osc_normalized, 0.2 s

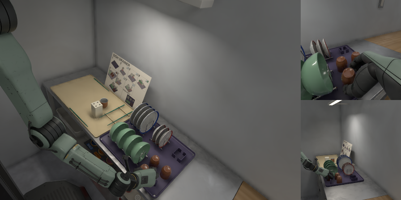R 470 -330 846, 39 47 -79, 77 -64 0, 48, tips 19 21 149, 31 88 150, 8 88 150, -14 52 68. Base. Camera 60 -622 1729, 59 51 -63, 74 -65 16

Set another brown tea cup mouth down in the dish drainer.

[0.000, 0.000, 0.000, 0.000, 0.000, 0.000, 0.15, -0.003, -0.026, 0.000, 0.002, 0.019, 0.001, 0.000, 0.019, 0.003, 0.000, 0.000, 0.000, 0.000, 0.000, 0.000]
